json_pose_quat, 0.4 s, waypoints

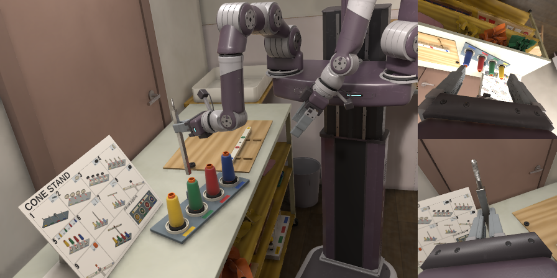R 403 -418 300, -5 -96 -26, -100 5 1, 13. L 284 -63 295, 19 -57 -80, 95 32 1, 94. Base. Camera 1331 353 795, -74 -53 -42, -52 84 -13
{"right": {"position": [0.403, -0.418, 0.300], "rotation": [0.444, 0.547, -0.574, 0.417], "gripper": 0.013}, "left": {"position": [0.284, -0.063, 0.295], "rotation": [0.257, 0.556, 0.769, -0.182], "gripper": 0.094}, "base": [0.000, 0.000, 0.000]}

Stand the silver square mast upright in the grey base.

{"right": {"position": [0.401, -0.416, 0.254], "rotation": [0.467, 0.526, -0.571, 0.424], "gripper": 0.000}, "left": {"position": [0.283, -0.063, 0.295]}}
